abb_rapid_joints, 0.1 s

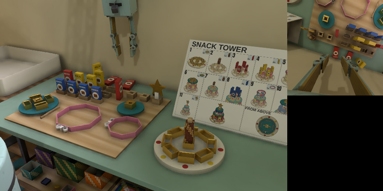R joints -5 38 103 1 32 -7, 827 69 189, 11 2 -99, -19 98 -1, 55. Torso joints 149. Camera -140 -580 551, 77 45 -45, 49 -87 -4
MoveAbsJ [-4.8,37.7,103.4,0.7,32.5,-6.6], vmax, fine, tool0;
g_MoveTo 55.2;
Set_torso [148.7];

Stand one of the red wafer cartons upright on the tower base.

MoveAbsJ [-5.0,37.8,103.4,1.3,31.8,-8.0], vmax, fine, tool0;
